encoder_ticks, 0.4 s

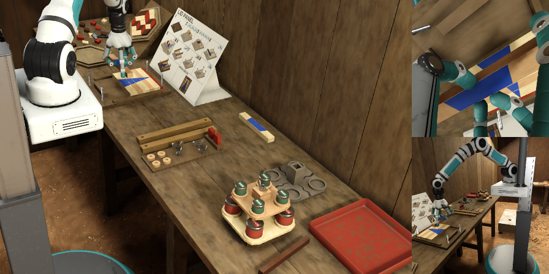R joints -54 51 81 0 48 50, 429 507 936, 0 -1 -100, 100 7 0, 24, tips 0 -21 132, 89 -29 145, 11 16 132, -11 16 132, -89 -29 145. Torso joints 772. Base. Camera -165 -1246 1827, 42 72 -56, 88 -47 5
1435,2627,2973,2045,2593,2615,24,0,-21,132,89,-29,145,11,16,132,-11,16,132,-89,-29,145,772,0,0,2048

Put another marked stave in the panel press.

1414,2648,2929,2047,2616,2653,9,0,-14,128,89,-29,145,11,9,128,-11,9,129,-89,-29,145,772,0,0,2048
